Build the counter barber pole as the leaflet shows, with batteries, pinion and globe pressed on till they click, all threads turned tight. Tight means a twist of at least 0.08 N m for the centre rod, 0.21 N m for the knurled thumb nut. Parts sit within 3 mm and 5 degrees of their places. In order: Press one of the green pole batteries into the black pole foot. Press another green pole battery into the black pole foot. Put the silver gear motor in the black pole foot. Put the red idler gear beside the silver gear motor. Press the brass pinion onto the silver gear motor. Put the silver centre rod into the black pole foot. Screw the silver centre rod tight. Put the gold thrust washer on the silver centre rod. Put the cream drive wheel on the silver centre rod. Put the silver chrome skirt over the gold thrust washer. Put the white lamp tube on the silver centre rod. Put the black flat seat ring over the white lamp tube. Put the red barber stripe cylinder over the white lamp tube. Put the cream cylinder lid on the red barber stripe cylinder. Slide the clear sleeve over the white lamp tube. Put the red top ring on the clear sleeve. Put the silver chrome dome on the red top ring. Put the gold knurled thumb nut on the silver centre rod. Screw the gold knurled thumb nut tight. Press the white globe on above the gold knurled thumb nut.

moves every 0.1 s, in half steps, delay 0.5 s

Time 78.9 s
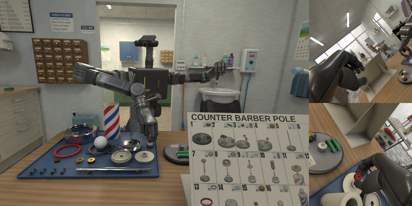C512 R500572407499600500555501416014t515532624i524561625m506561625r490543556l478542551e414502444 L596504484475571434536570562016t515469624i521438625m504438626r488438622l472435609e616512602

R606502518
R580506515
R552510509
R522508504
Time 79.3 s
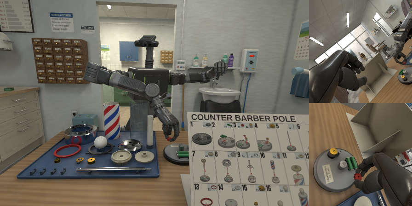C512 R526572410500600500572501431014t515532624i524561625m506561625r490543556l478542551e432503440 L596504484475571434536570562016t515469624i521438625m504438626r488438622l472435609e616512602

hold
hold
hold
hold
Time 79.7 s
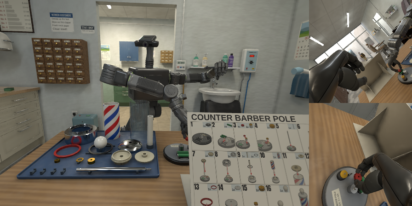C512 R542573412500600501573501432014t515532624i524561625m506561625r490543556l478542551e448505440 L596505484475571434536570562016t515469624i521438625m504438626r488438622l472435609e616512602

hold
hold
R494496501
hold
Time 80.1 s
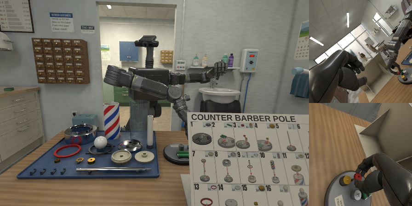C512 R544574413500600500573500432014t515532624i524561625m506561625r490543556l478542551e449506440 L596504484475571434536570562016t515469624i521438625m504438626r488438622l472435609e616512602

hold
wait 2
R498502501
R496506502498500501500
R497510504
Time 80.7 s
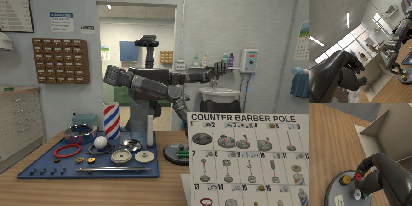C512 R543574413500600500573500432014t515532624i524561625m506561625r490543556l478542551e449506440 L596504484475571434536570562016t515469624i521438625m504438626r488438622l472435609e616512602

R497510504
R496512502e503500501
R496512500
R498508501t500512496i499493498
R498504501
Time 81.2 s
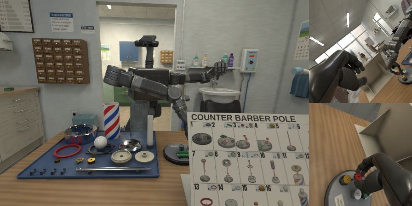C512 R543575413500600499573500432014t515532624i524561625m506561625r490543556l478542551e449506440 L596505484475571434536570562016t515469624i521438625m504438626r488438622l472435609e616512602

hold
Rt501510497i499494499m500496499l500500499
Rt501507498i499495499m500497499
hold
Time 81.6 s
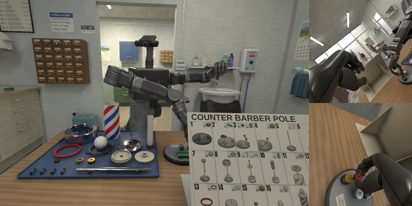C512 R543577413500600500573500432014t515532624i524561625m506561625r490543556l478542551e450506440 L596504484475571434536570562016t515469624i521438625m504438626r488438622l472435609e616512602

R498502501
R496508502
R496508502
hold
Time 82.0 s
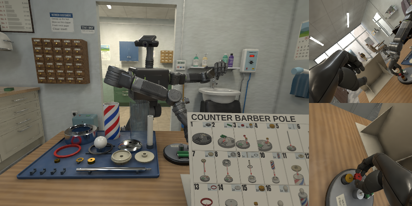C512 R543578413500600500573500432014t514533624i524562625m506562625r490543556l478542551e450507440 L596505484475571434536570562016t515469624i521438625m504438626r488438622l472435609e616512602

hold
R498498501t501506498i499496498m500497499
Rt500503499i499498499m500499499
Rt500499500i500501500m500501500
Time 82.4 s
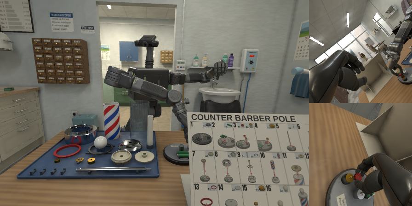C512 R543579413500600499573500432015t514532624i524562625m506562625r490543556l478542550e450507440 L596505484475571434536570562016t515469624i521438625m504438626r488438622l472435609e616512602

Rt500499500
Rt500499500i500502500m500502500
Rt500498500i500503500m500503500
Rt500496500i500505500m500505500
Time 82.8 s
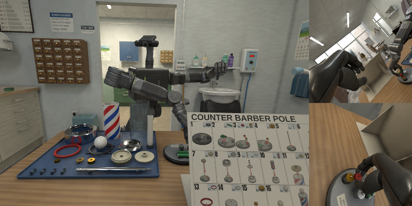C512 R543579413500600499573500432015t514532624i524562625m506562625r490543556l478542550e450507440 L596504484475571434536570562016t515469624i521438625m504438626r488438622l472435609e616512602

Rt501495500i500505500m500505500r500500503l500499501
Rr500499504l501498505
Rr500498507l501499504
Rr500499504l501499506
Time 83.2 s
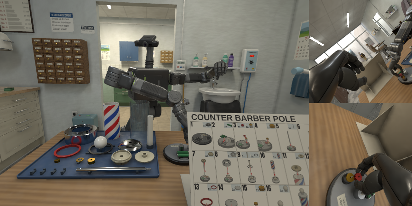C512 R543579413500600500573500432020t514529624i524565625m506565625r490543556l478542550e450507440 L596504484475571434536570562016t515469624i521438625m504438626r488438622l472435609e616512602

Rr500500503
Rr500500502l500499504
Rr500500502l500500502
hold
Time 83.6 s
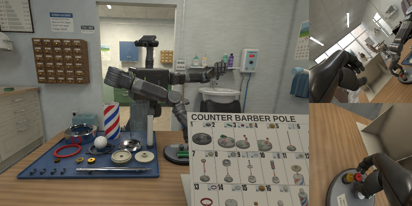C512 R543579413500600500573500432029t515525624i524569625m506569625r490542560l479540554e450507440 L596505484475571434536570562016t515469624i521438625m504438626r488438622l472435609e616512602

Rr500499501
R498496501r500499501
R498480501
R498462501r500499501
R496446502
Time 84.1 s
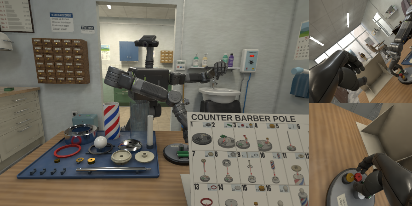C512 R543579413500600500573500432029t515525624i524569625m506569625r490542564l478539559e450507440 L596505484475571434536570562016t515469624i521438625m504438626r488438622l472435609e616512602

R494444501t500499500i500501500m500501500
R479448498500506500500
R456456493500516500500
R423464490500530500500
R397470488500540500500
